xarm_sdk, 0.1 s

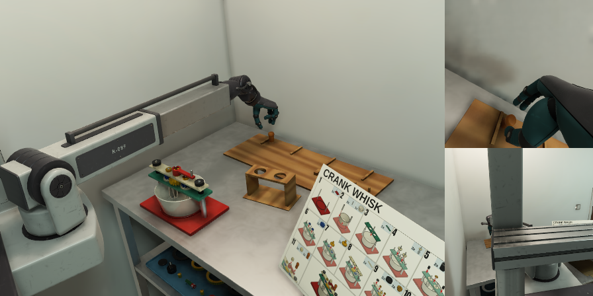R 912 273 948, 3 0 -100, 100 2 3, 39, tips 15 20 122, 24 74 123, 6 74 123, -8 31 79, -18 32 70. Base. Camera -10 -1028 1701, 42 78 -47, 84 -53 -11
arm.set_servo_cartesian([912.0, 273.1, 947.6, 178.5, 0.1, 90.9])
arm.set_gripper_position(353)
arm.move_thumb(15.3, 20.4, 122.4)
arm.move_index(24.0, 73.9, 123.2)
arm.move_middle(6.3, 74.2, 122.7)
arm.move_ring(-8.4, 31.5, 78.7)
arm.move_little(-18.2, 32.4, 70.5)
base.move(0.0, 0.0, 0.0)

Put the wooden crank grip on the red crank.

arm.set_servo_cartesian([920.4, 269.0, 944.0, 178.1, 0.2, 90.2])
arm.set_gripper_position(356)
arm.move_thumb(15.5, 20.5, 122.4)
arm.move_index(23.9, 74.0, 123.2)
arm.move_middle(6.3, 74.6, 122.8)
arm.move_ring(-8.4, 31.4, 77.8)
arm.move_little(-17.9, 32.7, 70.3)
base.move(-0.1, 0.2, 0.0)
